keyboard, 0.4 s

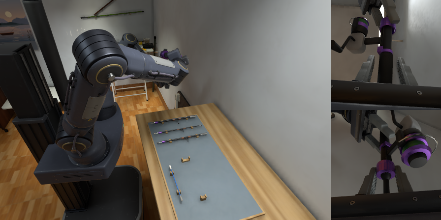R 65 302 825, 10 11 99, -42 -90 14, 33. L 34 328 910, 22 -85 -48, 94 6 33, 43. Base. Camera 636, 1 59 81, 100 -1 0

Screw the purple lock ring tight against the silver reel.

R> d1 r1 w1 x33 L> f1 w1 k1 e2 j6
